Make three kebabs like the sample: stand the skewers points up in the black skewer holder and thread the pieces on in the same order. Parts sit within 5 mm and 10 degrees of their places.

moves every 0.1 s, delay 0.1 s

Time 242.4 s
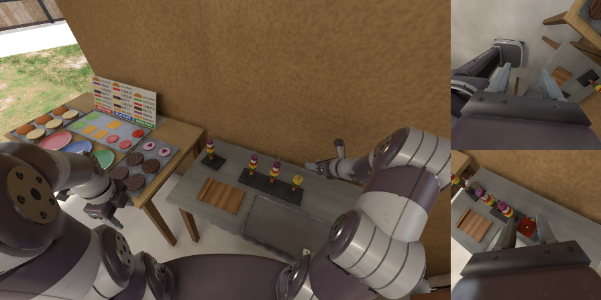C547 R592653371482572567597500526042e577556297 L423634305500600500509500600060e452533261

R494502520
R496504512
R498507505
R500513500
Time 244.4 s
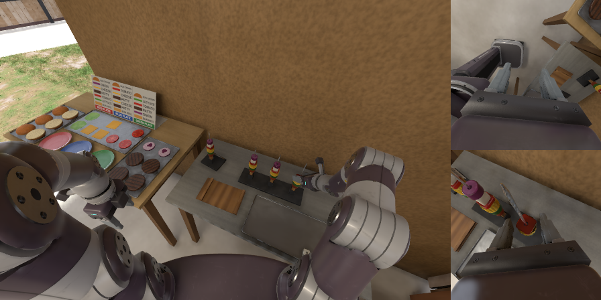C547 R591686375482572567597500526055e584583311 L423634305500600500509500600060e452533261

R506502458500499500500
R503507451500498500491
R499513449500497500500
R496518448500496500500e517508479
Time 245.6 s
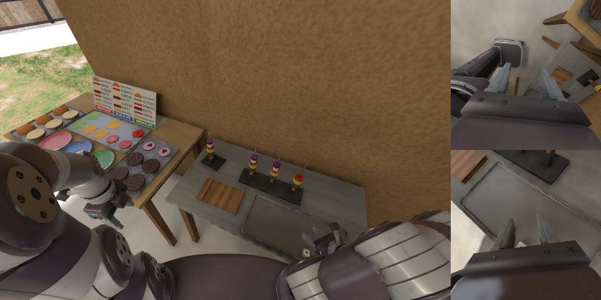C547 R588706313473572564592500539046e604593278 L423634305500600500509500600060e452533261

R496512471499497500500
R497508481
hold
R499501498
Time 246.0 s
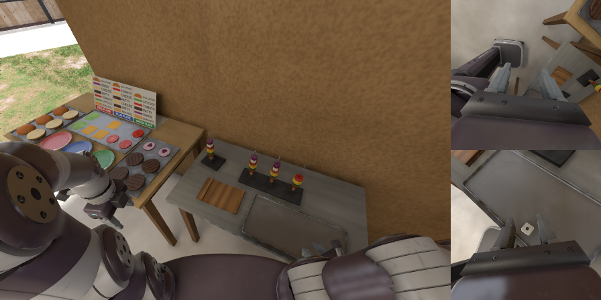C547 R587710303471572564591500541046e608599266 L423634305500600500509500600060e452533261

hold
hold
hold
R499506500
R498514501
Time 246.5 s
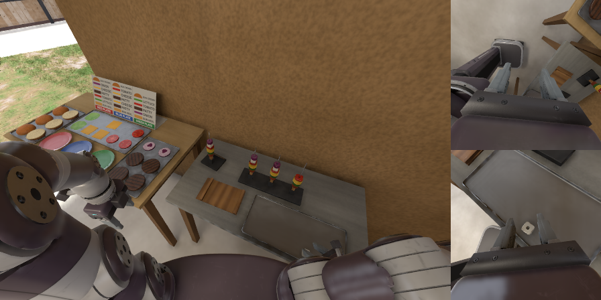C547 R587710303471572563591500542046e608599266 L423634305500600500509500600060e452533261

R497521502
R497525502500500499500
R498520501
R499511499
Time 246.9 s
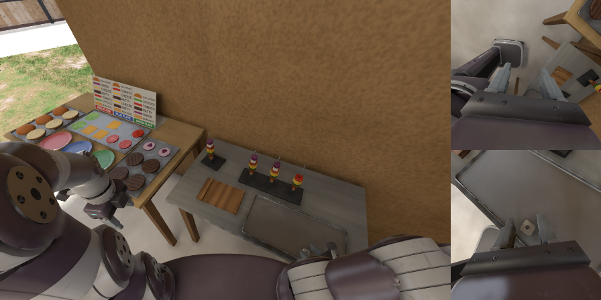C547 R586719303471572563591500542046e609608267 L423634305500600500509500600060e452533261

R500505499
hold
hold
R500499500500500500482
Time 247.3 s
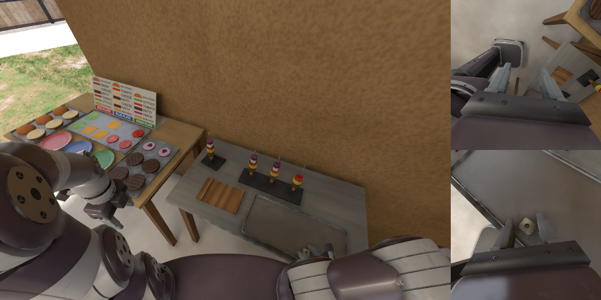C547 R586722303471572563591500542046e609611267 L423634305500600500509500600060e452533261

hold
hold
hold
R499499500500500500495
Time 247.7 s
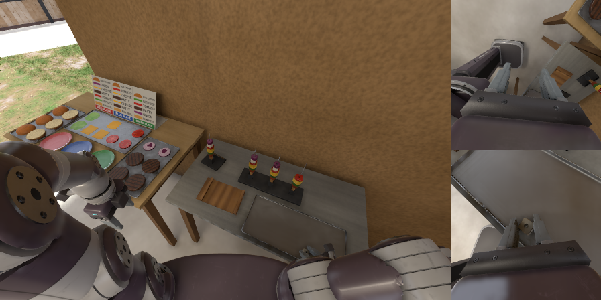C547 R586722303471572563591500542032e609611267 L423634305500600500509500600060e452533261

R499495500
R499488501
R500479504
R501470508
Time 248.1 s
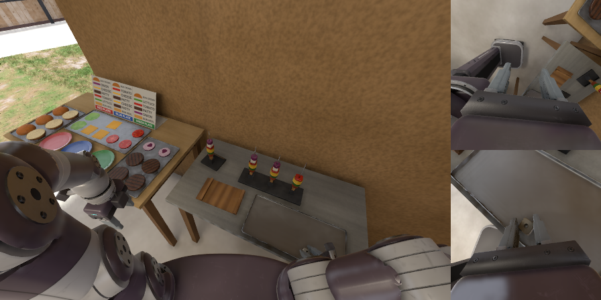C547 R586719303471572563591500542032e609609267 L423634305500600500509500600060e452533261

R502464517
R502461526501501500500
R503461533
R504462538501501501500
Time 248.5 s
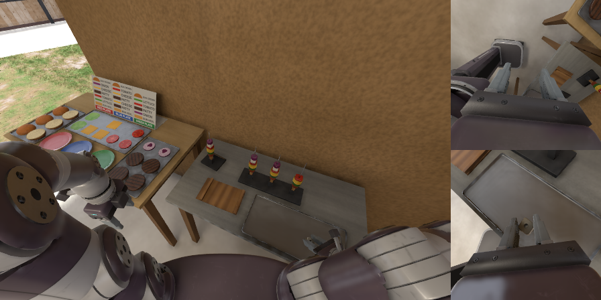C547 R587704312473573563591499541032e605594273 L423634305500600500509500600060e452533261

R505463539501501501500
R505462539501501501500
R505462539501502500500
R505462538
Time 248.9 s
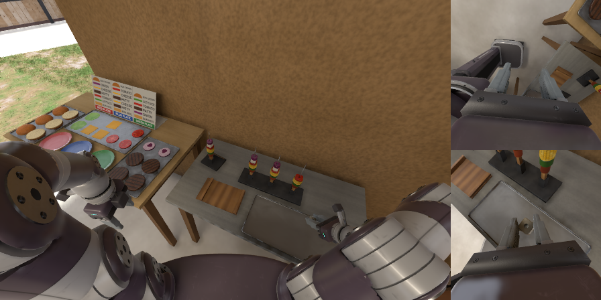C547 R590688328473573563592500539032e597579284 L423634305500600500509500600060e452533261

R506462538501501500500
R505463538501501501500
R505463538501502501500
R505463537
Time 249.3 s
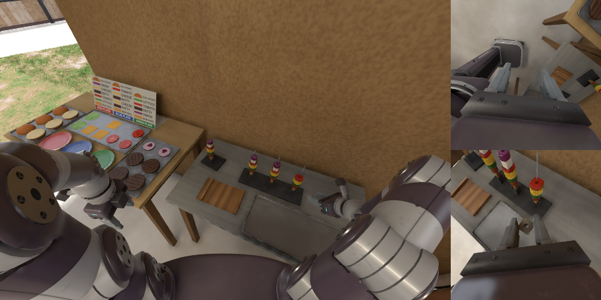C547 R592673344475573564593500537032e589567290 L423634305500600500509500600060e452533261

R505463537501501500500
R503465537501501500500
R500469533
R498474528500501500500
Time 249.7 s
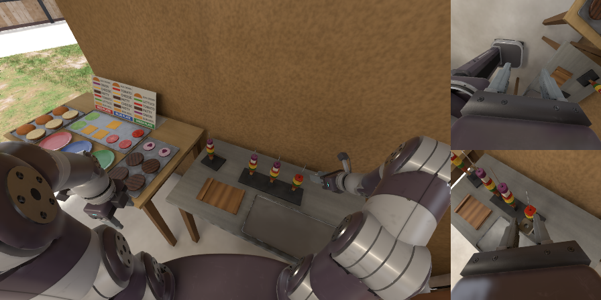C547 R594658361476572565594500535032e582559294 L423634305500600500509500600060e452533261

R497483520
R497490512
R498495505
R499497501501500500500
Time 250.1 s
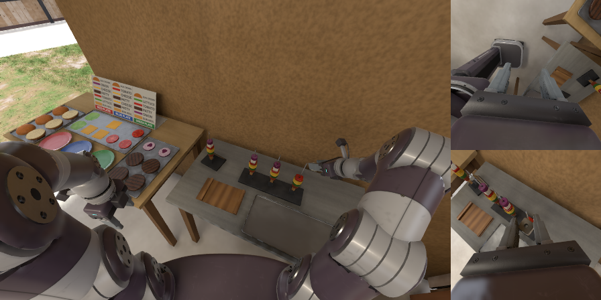C547 R593652368477573565594500534032e579556296 L423634305500600500509500600060e452533261

R500499499
hold
hold
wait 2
R497499505
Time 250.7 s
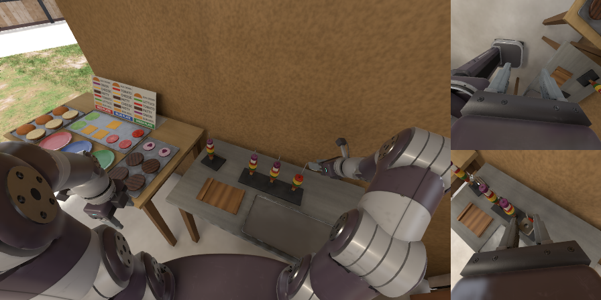C547 R593652369477572565594499534032e579556296 L423634305500600500509500600060e452533261

R495499512
R493499519
R492500521
R494502515500500501500
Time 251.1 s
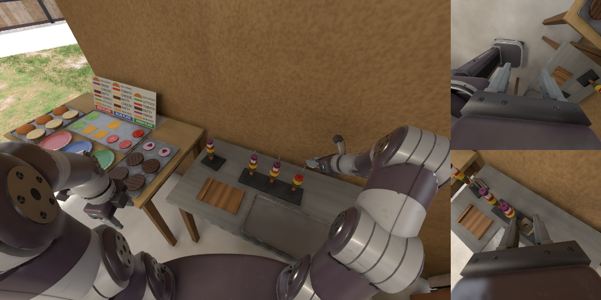C547 R591652374476572565594500534032e578557299 L423634305500600500509500600060e452533261

R497504508
R499508502
R500513499
R500525499
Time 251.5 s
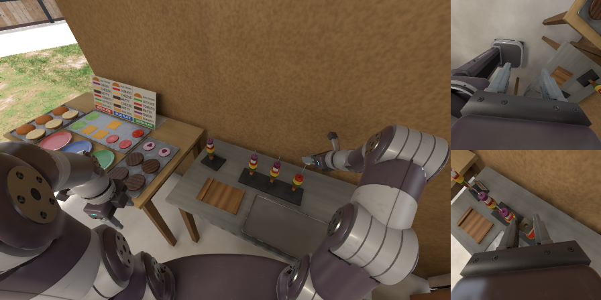C547 R590654378476572565594501534032e578560302 L423634305500600500509500600060e452533261

R500536499
R500545500
R500547500
R500541499
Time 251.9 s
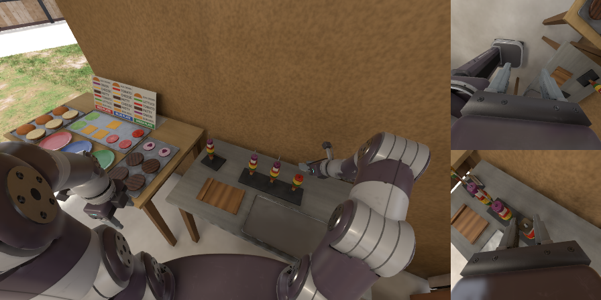C547 R590669378475572565594501535032e582570308 L423634305500600500509500600060e452533261

R500530498
R500516498
R499505498501501500514
R499500499
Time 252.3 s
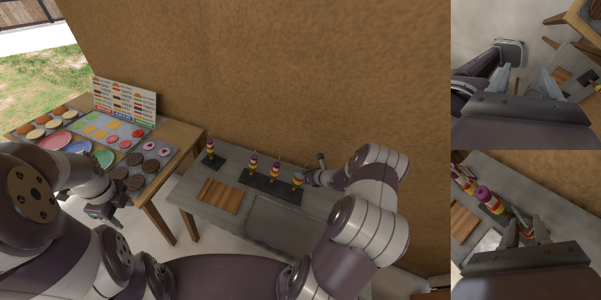C547 R590683378476572565594501535032e584580311 L423634305500600500509500600060e452533261

hold
hold
R500499498
R501498495
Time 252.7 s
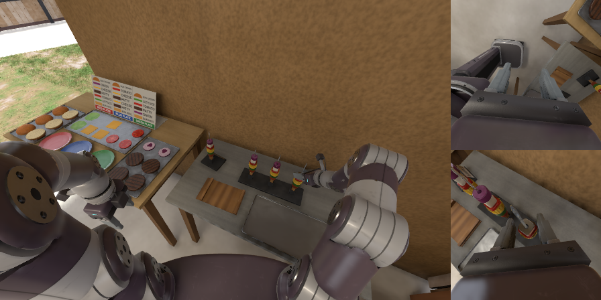C547 R590683378476572565594501534046e585581311 L423634305500600500509500600060e452533261

R503497489
R507496480
R510496471500500499500
R512500462
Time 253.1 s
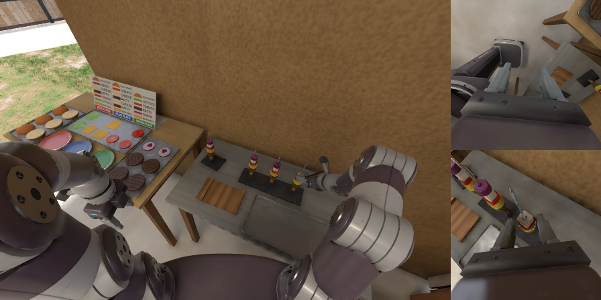C547 R592682372476572565594500534046e586579309 L423634305500600500509500600060e452533261

R513505455
R514511453500501500500
R514515452
R513518451499501500500
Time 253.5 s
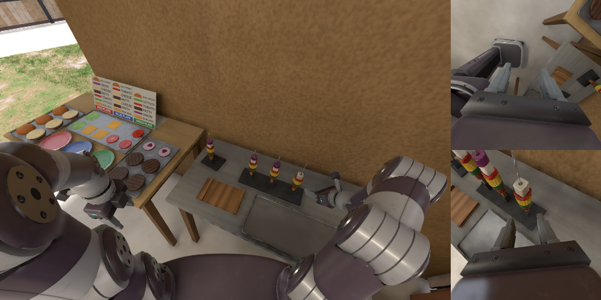C547 R598685354477572566594500533046e592578300 L423634305500600500509500600060e452533261

R512519451499502500500
R512519452
R512519452499502500500
R513520451
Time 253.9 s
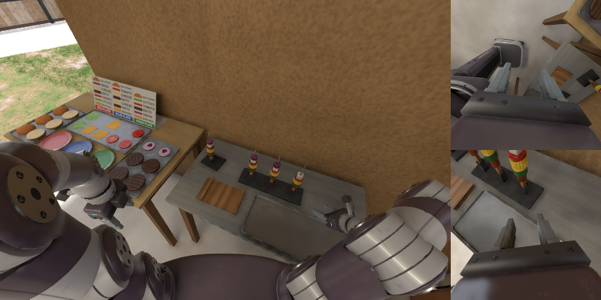C547 R603693334478572566595500531046e600583288 L423634305500600500509500600060e452533261

R513520451499501500500
R513519451499502500500
R512519451
R512519451499501499500
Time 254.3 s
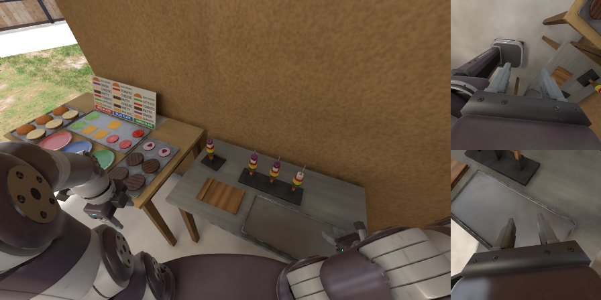C547 R609701313480572567596501528046e608590274 L423634305500600500509500600060e452533261

R512519452499501499500
R511517456499502500500
R509515462
R506511473
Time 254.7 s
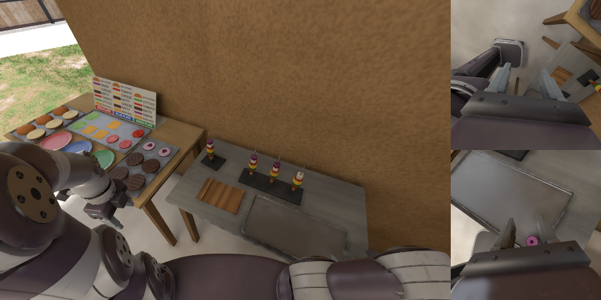C547 R614709293481571568596500526046e614599254 L423634306500600500509500600060e452533262

R504507484
R502503493
hold
hold
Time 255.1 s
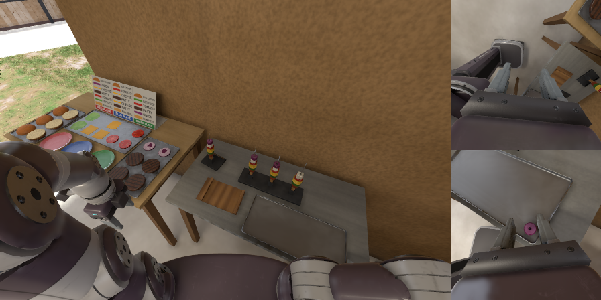C547 R616711288481572567596500526046e614601250 L423634305500600500509500600060e452533261

R499499500
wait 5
R499499501
R499499502
hold
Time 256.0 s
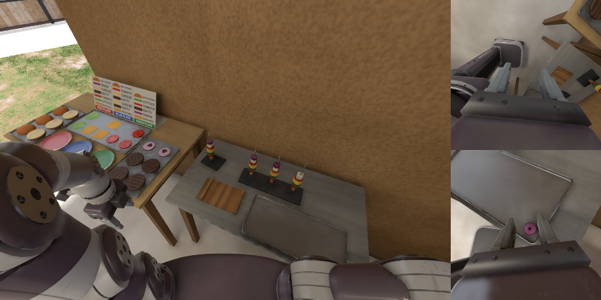C547 R615711289481572567596500526046e614601250 L423634305500600500509500600060e452533261

hold
hold
R500507501
R500515501
R500521502500501499500
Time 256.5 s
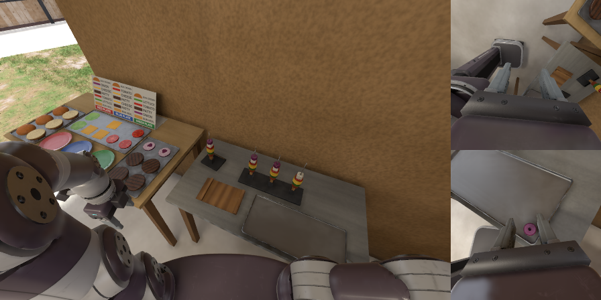C547 R616712289481572567596500526046e615602251 L423634305500600500509500600060e452533261

R501524502
R500520501
R500512500
R499505499
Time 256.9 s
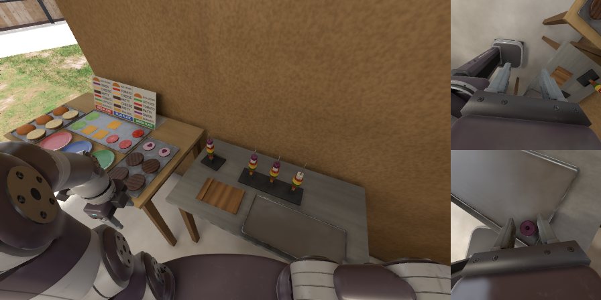C547 R616722290482572567597500526046e616611251 L423634305500600500509500600060e452533261

R499502500
R499500500
hold
R499499500500500500482
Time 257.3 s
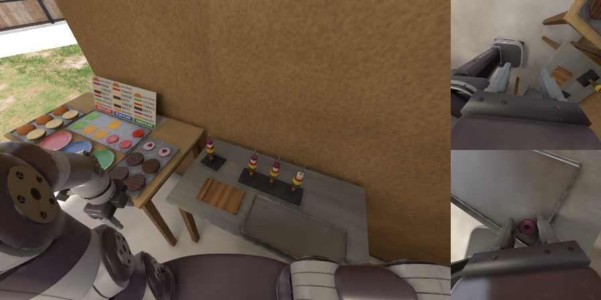C547 R616723289482572567597500526046e616613251 L423634305500600500509500600060e452533261

hold
hold
hold
R499498500500500500495
R499494500
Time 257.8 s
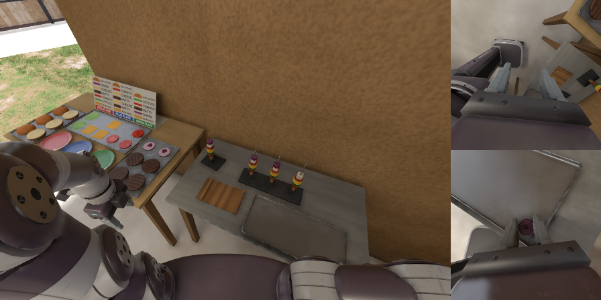C547 R616723289482572567597500526031e616613251 L423634305500600500509500600060e452533261

R499488501
R498479505
R497471510500499500500
R494466519e499467517 Le500500499
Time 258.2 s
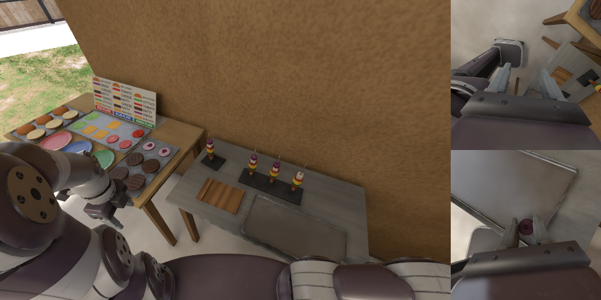C547 R616718290483572567597500525031e615608252 L423634305500600500509500600060e452533261

R491464529500498500500
R490465537501497500500
R489467541501497501500
R488467542501497501500
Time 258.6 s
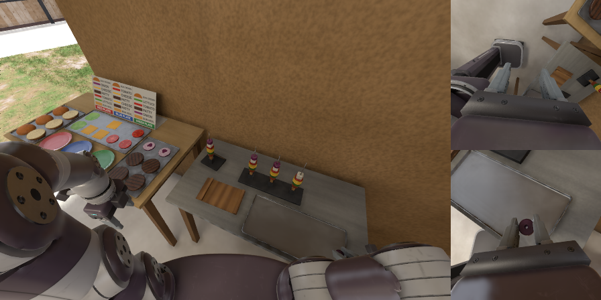C547 R613704301481573566596500528031e613593262 L423634305500600500509500600060e452533261

R488467542501497500500
R488467543501497500500
R488467543501497500500
R488467542501497500500
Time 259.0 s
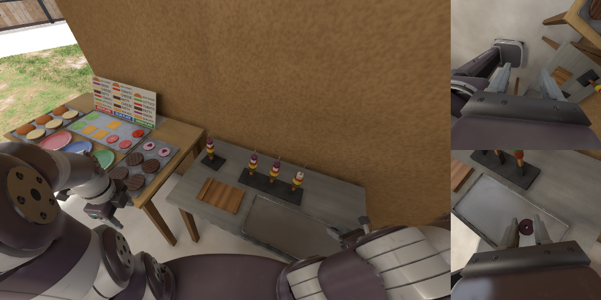C547 R608690319478573565595500532031e606580276 L423634305500600500509500600060e452533261

R488467542501497501500
R488467542501497501500
R489467542501497500500
R488467542501497500500
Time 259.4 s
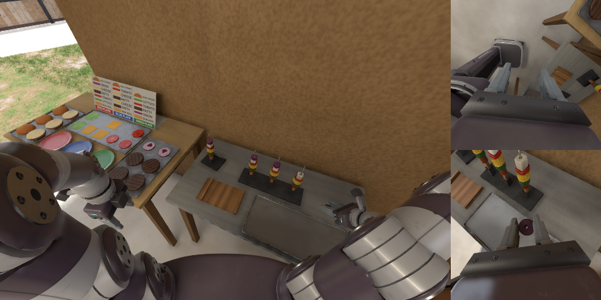C547 R603677336475573564593500536031e596570286 L423634305500600500509500600060e452533261

R488467542501497500500
R489467541501497500500
R489467540501497500500
R488471537501498501500
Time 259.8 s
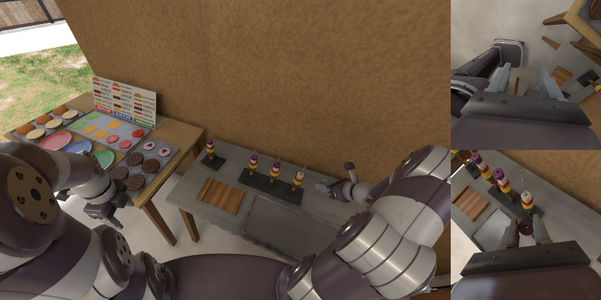C547 R599663354473573563592500540031e587562293 L423634305500600500509500600060e452533261

R489476531
R492483521501499500500
R495490512
R497495505
